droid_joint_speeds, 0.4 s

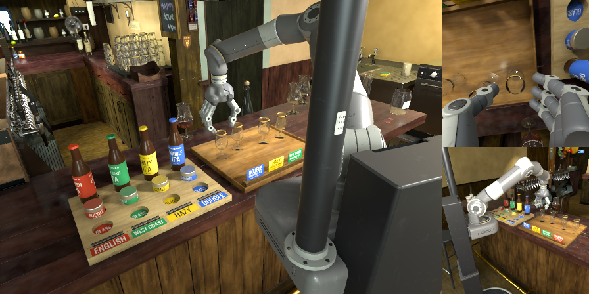R joints 26 52 58 82 -69 84 -82, 681 95 162, 0 0 -100, -9 100 0, 66, tips 0 -46 176, 30 43 178, 0 43 178, -30 43 178. Torso joints 987. Base. Camera -376 403 622, 85 -25 -46, -29 -95 -4

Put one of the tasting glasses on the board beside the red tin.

[-0.04, 0.18, -0.10, 0.07, -0.07, -0.25, 0.18, 0.58, 0.000, 0.000, 0.000, 0.000, -0.004, 0.000, 0.000, -0.004, 0.000, 0.000, -0.003, 0.000, 0.000, 0.000, 0.000, 0.000]
